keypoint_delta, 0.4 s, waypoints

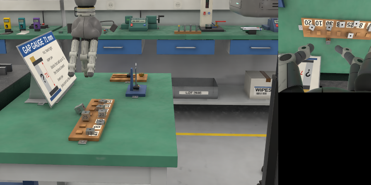R -175 287 1219, 0 100 0, -7 0 -100, 59, tips 0 -42 175, 30 125 157, 0 40 178, -30 125 157. Base. Camera 1298, 0 30 95, 100 1 0

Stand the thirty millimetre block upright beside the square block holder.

R490500499530499469486501527t500509500i500500500m500489499r500500500 B501500500
